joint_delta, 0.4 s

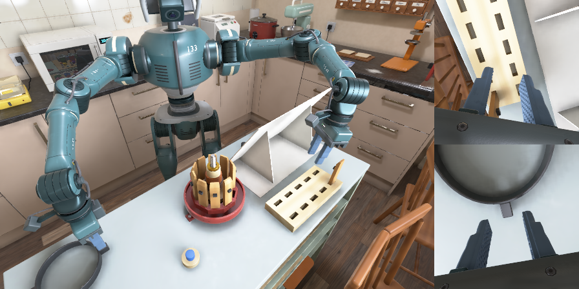R joints 93 18 -121 33 -63 76 71, 641 -266 66, 0 0 -100, -86 -50 0, 39. L joints 111 47 -120 63 -62 83 -81, 557 374 170, -1 -15 -99, -100 3 1, 34. Torso joints 457. Base. Camera 996 3 617, -77 13 -63, 18 98 -2

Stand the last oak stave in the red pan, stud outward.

R501501500502500499500500 L493512477411435511676500 B500500500
